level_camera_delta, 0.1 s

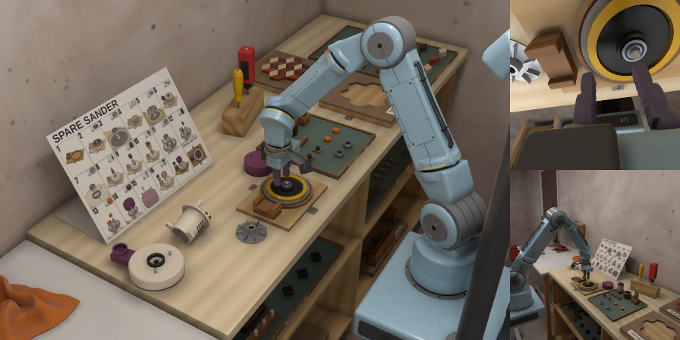R 50 1046 1369, 0 100 0, 53 0 85, 36. Base. Camera 1948, -1 60 80, 100 1 0

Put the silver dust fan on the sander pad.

R472503455500500500500
